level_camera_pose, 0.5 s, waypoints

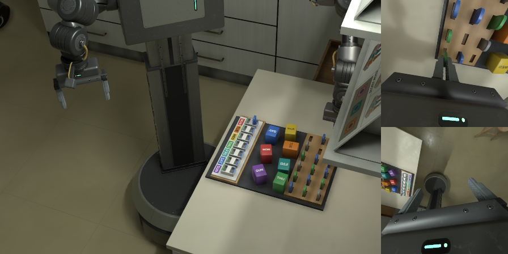R -368 1085 1186, 0 100 0, -98 0 -22, 110. L 413 1526 1420, 0 100 0, -92 0 39, 7. Base. Camera 1606, -5 71 70, 100 7 0
R408771547500600500402500478110 L603882605500600500408500539007 B500500500

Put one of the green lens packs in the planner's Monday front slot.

L589871611500600500408500539000
